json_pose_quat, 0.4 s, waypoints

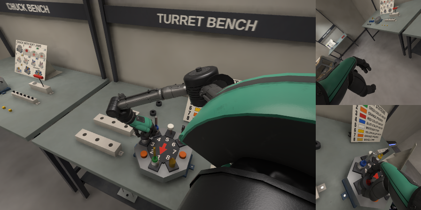R 406 -408 120, 2 -2 -100, -69 -73 0, 38, tips 15 20 125, 24 71 126, 6 73 126, -10 43 55, -22 42 51. L 455 406 448, -1 0 -100, -100 -1 1, 43, tips 15 -17 125, 24 -76 125, 6 -76 125, -10 -41 66, -22 -39 59. Base. Head -51 38. Camera 56 -67 679, 49 -61 -62, -78 -63 0
{"right": {"position": [0.406, -0.408, 0.120], "rotation": [0.005, 0.929, -0.371, 0.015], "gripper": 0.038, "thumb": [0.015, 0.020, 0.125], "index": [0.024, 0.071, 0.126], "middle": [0.006, 0.073, 0.126], "ring": [-0.010, 0.043, 0.055], "little": [-0.022, 0.042, 0.051]}, "left": {"position": [0.455, 0.406, 0.448], "rotation": [0.002, 0.711, -0.704, -0.005], "gripper": 0.043, "thumb": [0.015, -0.017, 0.125], "index": [0.024, -0.076, 0.125], "middle": [0.006, -0.076, 0.125], "ring": [-0.010, -0.041, 0.066], "little": [-0.022, -0.039, 0.059]}, "base": [0.000, 0.000, 0.000], "head": [-0.894, 0.664]}

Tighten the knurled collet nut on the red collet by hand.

{"right": {"position": [0.408, -0.406, 0.119], "rotation": [0.000, 0.999, -0.034, 0.016], "gripper": 0.045, "thumb": [0.015, 0.017, 0.125], "index": [0.023, 0.076, 0.126], "middle": [0.006, 0.076, 0.126]}, "left": {"position": [0.454, 0.406, 0.448], "little": [-0.021, -0.039, 0.059]}}
